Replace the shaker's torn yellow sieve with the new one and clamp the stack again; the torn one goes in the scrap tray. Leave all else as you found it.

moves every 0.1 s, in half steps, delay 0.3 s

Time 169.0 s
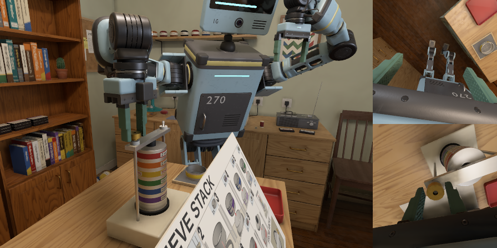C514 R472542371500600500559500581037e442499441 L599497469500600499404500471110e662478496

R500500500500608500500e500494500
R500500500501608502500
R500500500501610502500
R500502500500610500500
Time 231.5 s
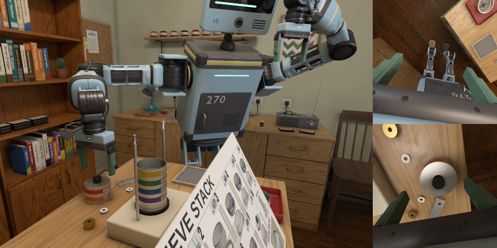C514 R432586414501600500407501538099e406513485 L599497470500600499404500471110e662478496

hold
R498524500
R499550498
R500566498
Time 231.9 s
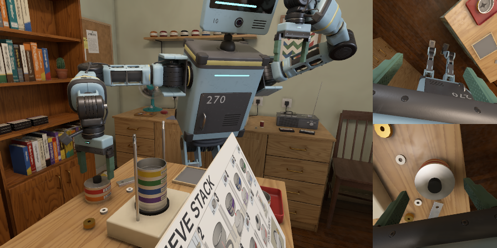C514 R431588415501600500407501538099e406513486 L599497469500600499404500471110e662478496

R500566498500500502500
R500552500
R500532500500500500500
R500514500
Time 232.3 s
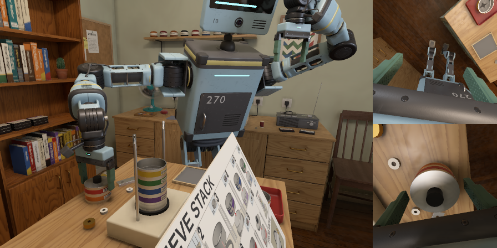C514 R431599415500600500407500538099e406514483 L599497469500600499404500471110e662478496

hold
hold
R500500500500500500469
hold
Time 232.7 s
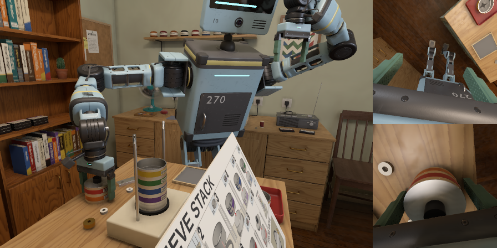C514 R431605415500600500407500538099e408516480 L599497469500600499404500471110e662478496

hold
hold
hold
hold
R500488500
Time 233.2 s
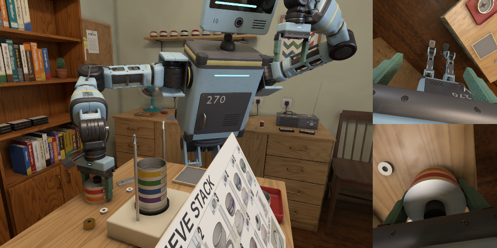C514 R431605415500600500407500538080e408516480 L599497469500600499404500471110e662478496

R502472499
R512446491
R524422483
R534408479
R538406478
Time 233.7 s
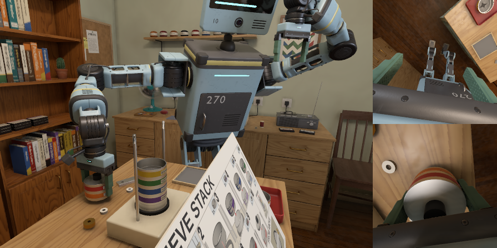C514 R432601415500600500407500538080e407515481 L599497469500600499404500471110e662478496

R544406479
R545408482
R550410479
R556416472e521484454
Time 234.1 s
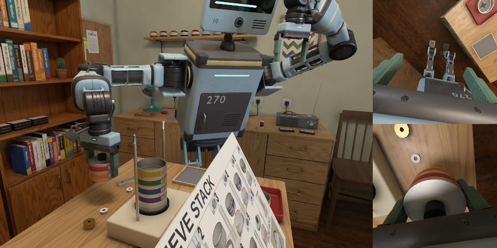C514 R439582410500600500407500538080e408514480 L599497469500600499404500471110e662478496

R564428463e530478441
R573438457e540478433
R579458453e547482431
R584470446
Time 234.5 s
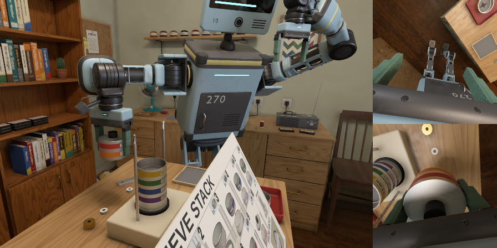C514 R451562404500600500407500538080e411511473 L599497470500600499404500471110e662478496

R582490445
R578502448
R554510463
R529510480
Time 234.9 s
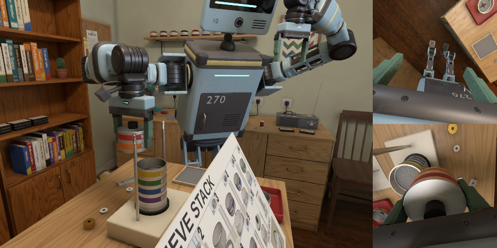C514 R469554393500600501407500538080e421507457 L599497469500600499404500471110e662478496

R510506494
hold
hold
R500500500
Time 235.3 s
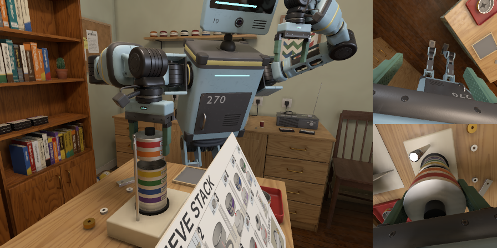C514 R479557386500600500407500538080e431507447 L599497469500600499404500471110e662478496

hold
hold
R501506502
R501514504
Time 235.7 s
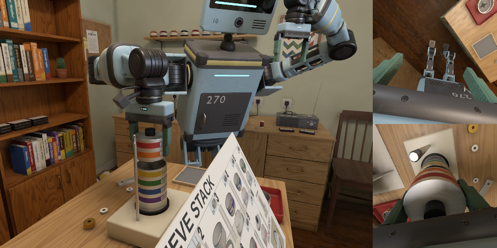C514 R479557387500600500407500538080e431507447 L599497469500600499404500471110e662478496

R501516504
R500516502
R500520502
R500520500
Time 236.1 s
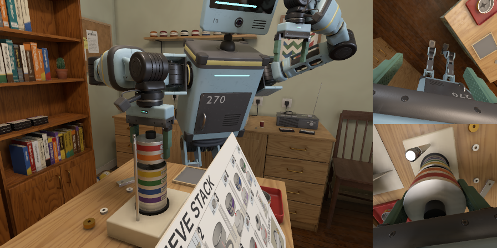C514 R479559387500600500407500538080e431508448 L599497469500600499404500471110e662478496

R500512500
hold
hold
hold
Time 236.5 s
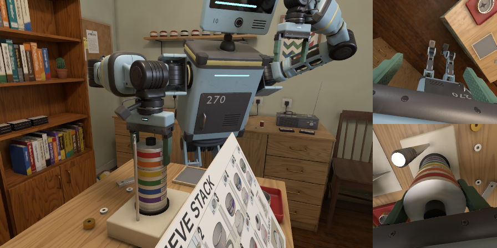C514 R479564387500600500407500538080e431509448 L599497469500600499404500471110e662478496

R500500500500500500514
R500500500500500500511
hold
hold
hold
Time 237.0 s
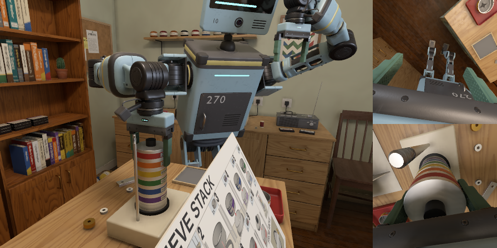C514 R479564387500600500407500538087e431509448 L599497469500600499404500471110e662478496

hold
R500488500
R501476502
R508474518
R514476538
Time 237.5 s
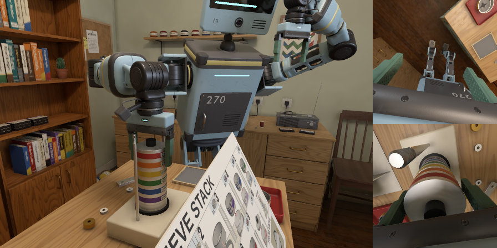C514 R479564387500600500407500538091e431509448 L599497469500600499404500471110e662478496

R517474561e476484523
R518472584500502500489
R514480598
R503494601500504500476
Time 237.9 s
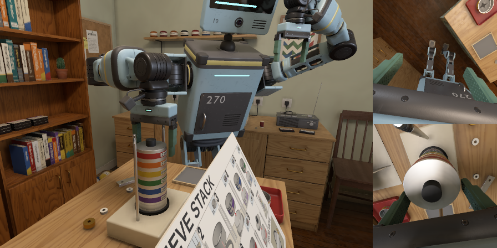C514 R481558393500600500407500538091e429508449 L599497469500600499404500471110e662478496

R488514598502512500500
R475536591502520500486
R465554578502526500500
R461568569500530500495
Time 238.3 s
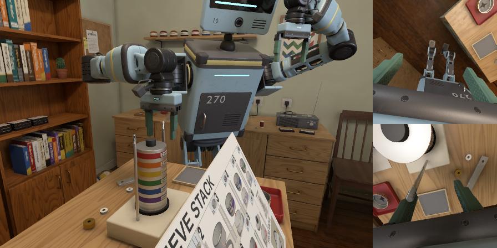C514 R483555414500600499409500541067e421507458 L599497469500600499404500471110e662478496

R460576558500532500500
R461580553500532500500
R462584549500530498500
R463584547500526498500
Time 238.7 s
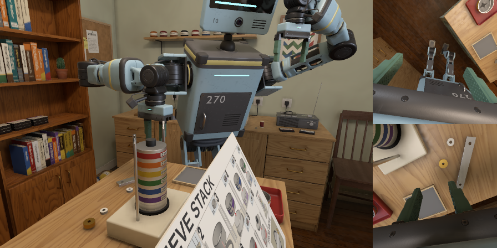C514 R476568431500600499419500558048e412511471 L599497469500600499404500471110e662478496

R466584548500524500500
R470580549500518500500e491506539
R477564544500510500500e491506531
R486544536e495504523 Le500502498
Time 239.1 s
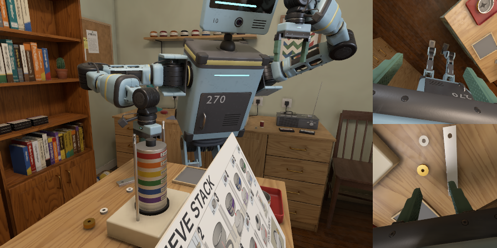C514 R467586442500600500434500575048e406513484 L599497469500600499404500471110e662478496

R491522521
hold
hold
hold
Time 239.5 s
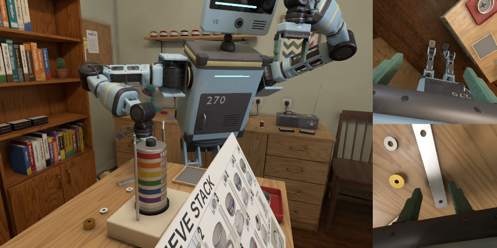C514 R463599451500600500439500579048e404514491 L599497470500600499404500471110e662478496

hold
hold
R500520498
R500540498
R502540500
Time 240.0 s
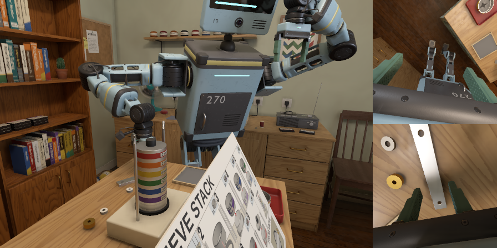C514 R463599451500600500439500579048e404514492 L599497469500600499404500471110e662478496

R502526500
R500514500
R500504500
hold
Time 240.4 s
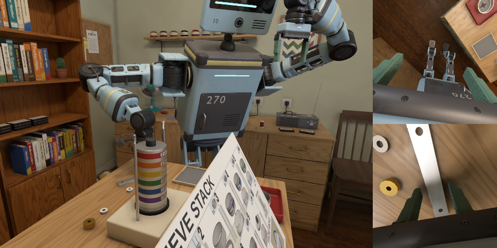C514 R463606451500600500439500579048e405515488 L599497469500600499404500471110e662478496

R500500500500500500468
hold
hold
hold
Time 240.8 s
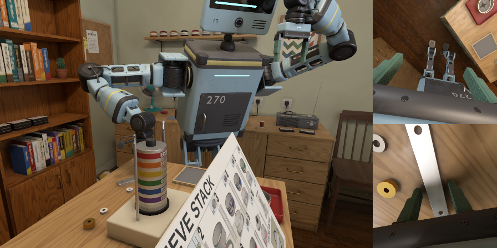C514 R463607451500600500439500579048e405515487 L599497469500600499404500471110e662478496

hold
hold
R500488500
R500472498
R503448488500496500500
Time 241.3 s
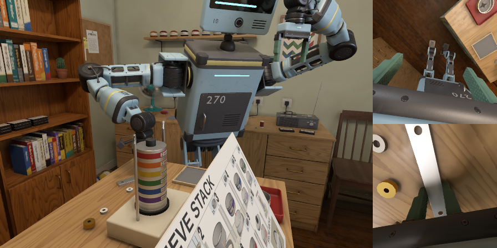C514 R463607451500600500439500579027e405515487 L599497469500600499404500471110e662478496

R508428475500490500500
R509420459502486500500
R511422445502484500500
R511422437500482500500
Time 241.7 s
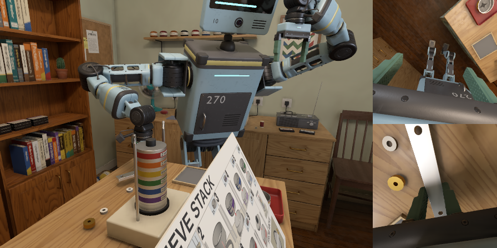C514 R463599449500600500437500578027e404514489 L599497469500600499404500471110e662478496

R508422438500480500500
R507420442500480502500
R507420444500480502500
R507418444500478500500
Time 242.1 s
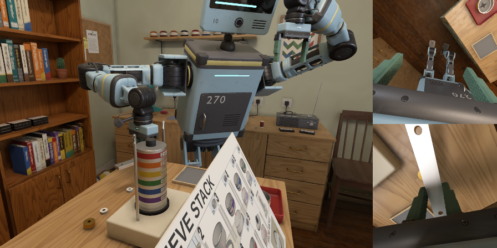C514 R465581437500600500427500569027e406513485 L599497469500600499404500471110e662478496

R507418444500478500500
R509418445500478500500
R513418443500480500500e526476449
R516422440500482500500e533468446
